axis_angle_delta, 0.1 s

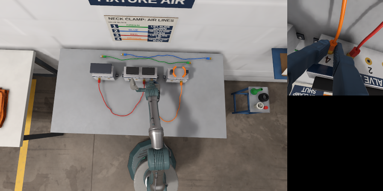R 713 -204 59, 47 -17 -87, 34 94 0, 14. Base. Camera 440 -49 1310, 16 -6 -99, -33 -94 0

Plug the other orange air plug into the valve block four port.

position: 0.0 0.0 0.0; rotation: 0.58 0.81 -0.02 0.1; gripper: 2.4
base: 0.0 0.0 0.0
